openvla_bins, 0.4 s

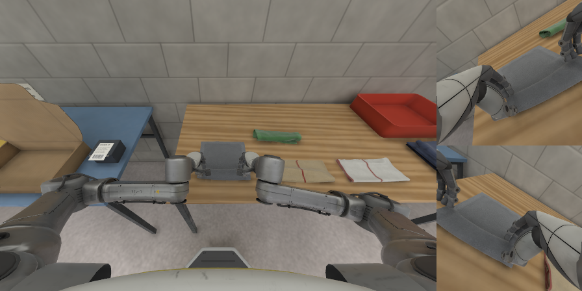R 112 114 670, -14 63 76, -2 -77 63, 26, tips 15 30 134, 25 72 135, 7 72 135, -11 72 132. L -75 114 672, 14 63 76, -3 77 -63, 26, tips 15 -29 134, 24 -71 135, 6 -72 135, -11 -72 131. Base. Head 0 49. Camera 644, 0 -66 -75

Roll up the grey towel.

127 128 129 128 128 128 70 128 126 128 128 130 128 129 130 128 128 129 128 128 128 129 130 128 128 70 128 129 128 128 126 128 128 126 128 128 126 128 128 128 128 128 128
